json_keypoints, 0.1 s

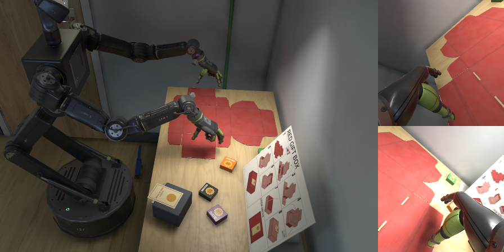R 687 -180 855, -7 1 -100, 100 0 -7, 96, tips 15 -12 123, 23 106 124, 6 106 125, -10 40 66, -21 39 59. L 691 255 858, -6 -1 -100, -100 1 6, 96, tips 15 12 123, 23 -106 124, 6 -106 125, -10 -40 66, -22 -39 60. Base. Camera 641 -1244 1888, -2 74 -67, 100 5 2
{"right": {"points": [694.3, -180.4, 974.9, 628.6, -179.6, 859.0, 744.4, -179.8, 851.4], "thumb": [15.1, -12.3, 123.0], "index": [23.3, 105.5, 124.3], "middle": [6.1, 106.3, 125.3], "ring": [-10.0, 40.1, 66.2], "little": [-21.4, 39.3, 59.3]}, "left": {"points": [698.7, 256.0, 977.7, 633.5, 256.0, 861.5, 749.3, 254.5, 854.5], "thumb": [15.1, 12.3, 123.0], "index": [23.2, -105.6, 124.3], "middle": [6.0, -106.2, 125.3], "ring": [-9.7, -40.3, 66.4], "little": [-21.5, -38.7, 60.2]}, "base": [0.0, 0.0, 0.000]}

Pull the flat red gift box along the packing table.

{"right": {"points": [692.3, -182.1, 945.7, 627.1, -180.1, 829.4, 742.9, -180.2, 822.4], "thumb": [14.9, -12.0, 123.1], "index": [23.1, 105.6, 124.3], "middle": [5.9, 106.3, 125.3], "ring": [-10.1, 40.3, 66.2], "little": [-21.2, 39.3, 59.2]}, "left": {"points": [698.4, 254.7, 949.3, 633.3, 254.8, 833.0, 749.1, 253.3, 826.0], "thumb": [15.1, 12.0, 123.1], "index": [23.1, -105.7, 124.2], "ring": [-9.7, -40.4, 66.2], "little": [-21.4, -38.8, 60.8]}, "base": [0.1, -0.1, 0.000]}
